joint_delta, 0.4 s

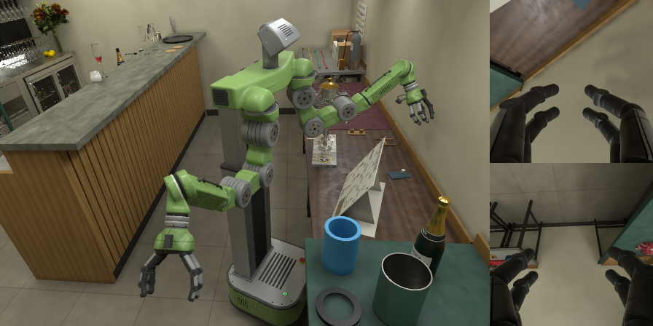R joints 89 13 74 47 51 -111 -69, 158 -814 372, 26 -66 -71, 93 38 0, 99, tips 19 -58 147, 18 58 147, -18 58 147, -18 -58 147. L joints 38 19 80 29 78 -132 -84, 594 448 354, 54 -18 -82, 31 95 0, 34, tips 18 25 147, 18 -25 147, -18 -25 147, -18 25 147. Torso joints 674. Base. Camera 592 -1113 1022, -46 71 -53, 86 50 -7

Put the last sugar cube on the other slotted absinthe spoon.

R500500500500500500500501t500500500i500500500m500500500r500500500 L572455478510545466391499t500500500i500500500m500499500r500500500 B500500500
